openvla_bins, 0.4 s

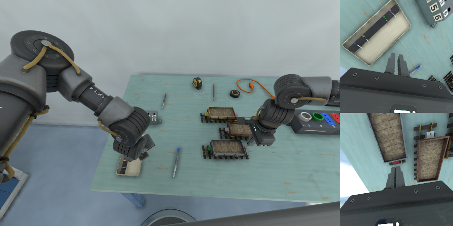R 349 129 634, 1 65 76, 1 -76 65, 1. L -110 159 626, 3 32 95, 83 -53 15, 9. Base. Head -6 50. Camera 1486, 0 -64 -76

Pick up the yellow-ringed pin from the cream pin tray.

128 128 128 128 128 128 10 110 137 130 111 82 93 22 128 128 128 128 128
